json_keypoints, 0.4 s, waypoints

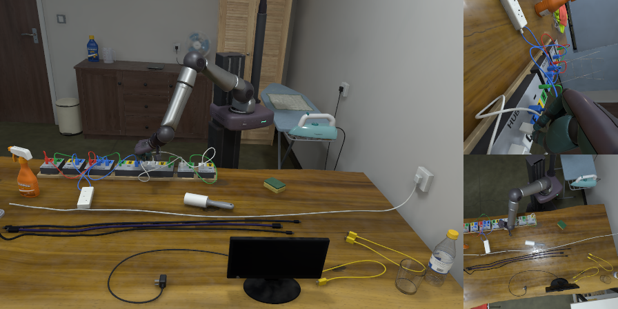R 56 -534 844, -49 23 -84, -43 -90 0, 0, tips 12 35 125, 17 48 125, 6 43 68, -10 40 60, -21 39 55. Base. Camera 1583 -970 1647, -77 47 -43, 49 87 7
{"arm": {"points": [115.7, -562.0, 944.9, 60.7, -525.0, 844.4, 52.2, -543.0, 844.4], "thumb": [12.1, 34.7, 124.7], "index": [17.1, 48.4, 124.7], "middle": [6.5, 43.5, 67.9], "ring": [-9.9, 39.8, 60.4], "little": [-20.8, 39.3, 54.5]}, "base": [0.0, 0.0, 0.000]}

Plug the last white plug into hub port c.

{"arm": {"points": [115.6, -559.6, 936.9, 61.1, -521.6, 836.5, 52.4, -540.0, 836.3], "thumb": [16.8, 59.4, 116.6], "index": [21.3, 28.3, 115.3], "middle": [6.5, 43.5, 64.0], "ring": [-9.9, 40.8, 58.0], "little": [-21.1, 40.3, 51.8]}, "base": [0.2, 0.1, 0.000]}
